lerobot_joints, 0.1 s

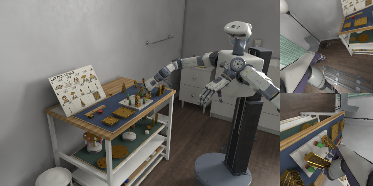R joints 64 48 -71 108 30 -76 -8, 621 -265 112, 40 -67 -63, 68 68 -29, 10, tips 15 29 124, 15 63 125, 7 45 63, -11 42 56, -22 42 51. L joints 19 82 16 131 83 -94 39, 405 363 299, 0 0 -100, -100 0 0, 96, tips 15 12 123, 21 -106 124, 4 -106 125, -13 -107 122, -28 -104 102. Torso joints 657. Base. Camera 975 1350 806, -18 -90 -40, -98 19 1
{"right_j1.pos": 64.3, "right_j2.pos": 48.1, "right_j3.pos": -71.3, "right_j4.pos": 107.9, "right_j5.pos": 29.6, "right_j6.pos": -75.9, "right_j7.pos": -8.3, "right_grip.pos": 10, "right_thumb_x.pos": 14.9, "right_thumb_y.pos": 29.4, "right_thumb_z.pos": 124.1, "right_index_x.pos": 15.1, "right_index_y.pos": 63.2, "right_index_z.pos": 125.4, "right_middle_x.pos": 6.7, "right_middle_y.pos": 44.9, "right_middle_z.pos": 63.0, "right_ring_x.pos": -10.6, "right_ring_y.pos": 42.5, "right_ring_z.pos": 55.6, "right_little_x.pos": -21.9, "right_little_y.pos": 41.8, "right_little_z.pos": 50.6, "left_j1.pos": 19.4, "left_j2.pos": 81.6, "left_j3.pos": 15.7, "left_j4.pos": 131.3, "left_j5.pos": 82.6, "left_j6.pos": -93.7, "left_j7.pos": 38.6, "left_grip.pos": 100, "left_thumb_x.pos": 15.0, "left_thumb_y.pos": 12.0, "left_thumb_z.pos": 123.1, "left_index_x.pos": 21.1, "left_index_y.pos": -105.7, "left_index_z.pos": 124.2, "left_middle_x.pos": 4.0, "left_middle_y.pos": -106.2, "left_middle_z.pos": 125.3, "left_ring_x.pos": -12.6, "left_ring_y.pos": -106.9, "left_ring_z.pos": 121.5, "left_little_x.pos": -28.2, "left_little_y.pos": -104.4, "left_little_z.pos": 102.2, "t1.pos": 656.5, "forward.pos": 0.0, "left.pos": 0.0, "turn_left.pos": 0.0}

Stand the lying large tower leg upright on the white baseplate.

{"right_j1.pos": 63.6, "right_j2.pos": 47.9, "right_j3.pos": -71.4, "right_j4.pos": 106.8, "right_j5.pos": 30.2, "right_j6.pos": -74.8, "right_j7.pos": -8.4, "right_grip.pos": 0, "right_thumb_x.pos": 17.1, "right_thumb_y.pos": 51.4, "right_thumb_z.pos": 117.0, "right_index_x.pos": 18.9, "right_index_y.pos": 41.0, "right_index_z.pos": 117.2, "right_middle_x.pos": 6.7, "right_middle_y.pos": 45.0, "right_middle_z.pos": 63.0, "right_ring_x.pos": -10.8, "right_ring_y.pos": 42.8, "right_ring_z.pos": 55.2, "right_little_x.pos": -21.4, "right_little_y.pos": 41.8, "right_little_z.pos": 50.6, "left_j1.pos": 19.3, "left_j2.pos": 81.5, "left_j3.pos": 15.9, "left_j4.pos": 131.3, "left_j5.pos": 82.6, "left_j6.pos": -93.9, "left_j7.pos": 38.6, "left_grip.pos": 100, "left_thumb_x.pos": 15.0, "left_thumb_y.pos": 12.0, "left_thumb_z.pos": 123.1, "left_index_x.pos": 21.1, "left_index_y.pos": -105.7, "left_index_z.pos": 124.2, "left_middle_x.pos": 4.0, "left_middle_y.pos": -106.2, "left_middle_z.pos": 125.3, "left_ring_x.pos": -12.6, "left_ring_y.pos": -106.9, "left_ring_z.pos": 121.5, "left_little_x.pos": -28.2, "left_little_y.pos": -104.4, "left_little_z.pos": 102.2, "t1.pos": 656.5, "forward.pos": -0.1, "left.pos": -0.2, "turn_left.pos": 0.0}
